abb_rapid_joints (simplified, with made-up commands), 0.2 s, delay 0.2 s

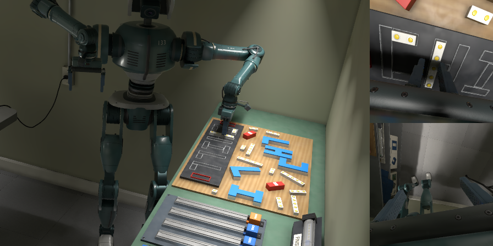R joints -30 133 38 110 -56 78 -138, 406 -265 288, 0 0 -100, 0 -100 0, 110. L joints 85 96 -109 132 -106 72 103, 270 379 54, -1 1 -100, 90 -43 -1, 28. Torso joints 451. Base. Camera 2158 -255 977, -89 20 -42, 17 98 12
T_ROB_R: MoveAbsJ [-30.3,132.7,38.2,110.5,-56.0,78.0,-138.3], v10, fine, tool0;
T_ROB_R: g_MoveTo 110.0;
T_ROB_L: MoveAbsJ [85.1,95.6,-109.2,131.6,-106.1,72.4,102.8], v10, fine, tool0;
T_ROB_L: g_MoveTo 27.8;
Set_torso [451.0];
Set_base [0.0,0.0,0.0];

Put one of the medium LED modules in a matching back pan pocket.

T_ROB_R: MoveAbsJ [-30.2,132.7,38.3,110.4,-55.9,78.2,-138.4], v10, fine, tool0;
T_ROB_L: MoveAbsJ [83.6,106.7,-106.2,121.5,-100.5,71.1,79.5], v300, fine, tool0;
T_ROB_L: g_MoveTo 30.8;
Set_torso [449.8];
